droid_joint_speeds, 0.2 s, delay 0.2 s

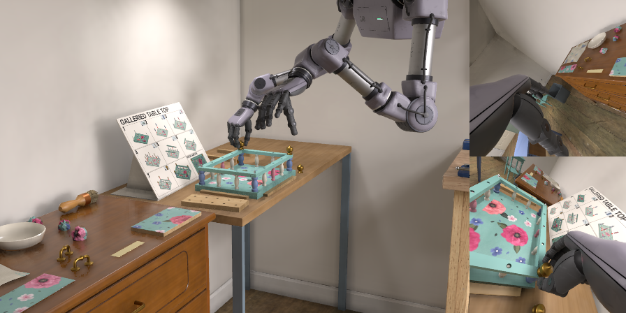R joints -14 47 88 72 -45 -45, 376 -499 107, -1 -2 -100, 87 49 -1, 28, tips 15 26 124, 22 68 125, 5 68 125, -11 40 66, -27 37 60. L joints 0 8 130 155 87 -164, 465 288 315, 12 34 -93, -88 -40 -26, 96, tips 15 12 123, 26 -105 124, 5 -106 125, -16 -106 122, -40 -102 103. Torso joints 667. Base. Camera 910 1766 604, -21 -95 -23, -98 22 -1

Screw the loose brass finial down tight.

[1.02, -0.39, -1.00, -0.54, -1.63, -1.89, 0.72, 0.000, 0.000, 0.000, 0.000, 0.000, 0.000, 0.000, 0.000, 0.000, 0.000, 0.000, 0.000, 0.000, 0.000, 0.000, 0.00, 0.00, 0.00, 0.00, 0.00, 0.00, 0.00, 0.000, 0.000, 0.000, 0.000, 0.000, 0.000, 0.000, 0.000, 0.000, 0.000, 0.000, 0.000, 0.000, 0.000, 0.000, 0.000, 0.000, 0.000, 0.00]
